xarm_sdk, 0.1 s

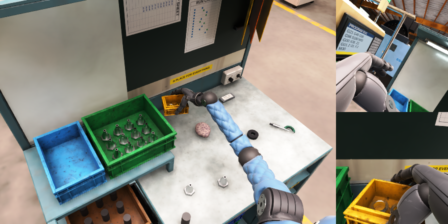R 434 -812 216, 57 7 -82, 32 -94 15, 95, tips 17 -9 122, 29 105 124, 6 99 125, -19 112 117. L 421 93 555, 10 -96 -28, -97 -2 -26, 96, tips 17 13 122, 29 -106 124, 6 -107 125, -18 -107 121. Camera 296 141 1151, 13 -68 -72, -98 -22 4
right.set_servo_cartesian([434.4, -811.7, 216.4, 169.9, -33.8, 24.6])
right.set_gripper_position(841)
right.move_thumb(16.9, -9.2, 122.4)
right.move_index(29.0, 105.3, 123.5)
right.move_middle(5.6, 99.3, 125.2)
right.move_ring(-18.6, 112.3, 116.8)
left.set_servo_cartesian([420.6, 92.7, 554.8, -137.3, -67.6, -129.2])
left.set_gripper_position(850)
left.move_thumb(16.8, 12.6, 122.0)
left.move_index(29.1, -105.9, 123.5)
left.move_middle(5.6, -106.9, 124.6)
left.move_ring(-18.0, -107.0, 121.0)

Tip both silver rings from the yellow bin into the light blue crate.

right.set_servo_cartesian([435.0, -811.2, 230.1, 169.9, -33.8, 24.5])
right.set_gripper_position(708)
right.move_thumb(16.2, 13.9, 125.5)
right.move_index(29.0, 88.3, 127.5)
right.move_middle(5.6, 81.3, 124.2)
right.move_ring(-19.6, 109.7, 117.7)
left.set_servo_cartesian([421.2, 93.1, 567.6, -137.1, -67.6, -129.4])
